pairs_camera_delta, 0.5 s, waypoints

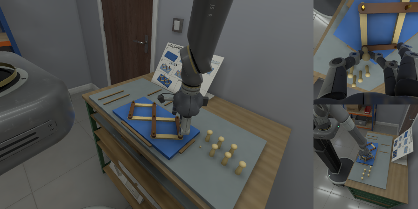R 101 91 592, -3 78 63, 9 -62 78, 7, tips 0 -16 174, 30 95 176, 0 14 177, -30 95 176. Base. Camera 493, 6 -83 -56

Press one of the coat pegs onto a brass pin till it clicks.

position x=-1 y=+1 z=+1 rotation rx=-0.2 ry=-0.1 rz=+0.2 grip=+10 thumb thumb_x=+0 thumb_y=-6 thumb_z=+0 index index_x=+0 index_y=+0 index_z=+0 middle middle_x=+0 middle_y=+5 middle_z=+0 ring ring_x=+0 ring_y=+0 ring_z=+0 | base forward=+0 left=+0 turn_left=+0.0
